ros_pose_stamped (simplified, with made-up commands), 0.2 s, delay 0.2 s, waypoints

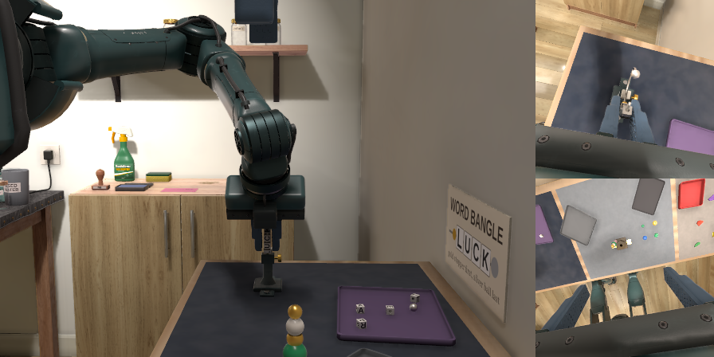R 391 -144 1059, 0 0 -100, 0 -100 0, 110. L 378 336 785, 0 57 -82, 100 1 0, 15. Base. Camera 410 -530 1008, -3 99 -14, 100 3 0
right_pose: {position: {x: 0.3908, y: -0.1442, z: 1.0592}, orientation: {x: 1.000, y: 0.000, z: 0.000, w: 0.000}}
right_gripper: {position: 0.1100}
left_pose: {position: {x: 0.3780, y: 0.3359, z: 0.7855}, orientation: {x: -0.672, y: -0.677, z: -0.213, w: 0.212}}
left_gripper: {position: 0.0152}
base: {forward: 0.0000, left: 0.0000, turn_left: 0.000}

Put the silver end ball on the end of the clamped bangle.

left_pose: {position: {x: 0.3782, y: 0.3309, z: 0.7955}, orientation: {x: -0.671, y: -0.677, z: -0.213, w: 0.213}}
base: {forward: -0.0004, left: 0.0003, turn_left: 0.000}
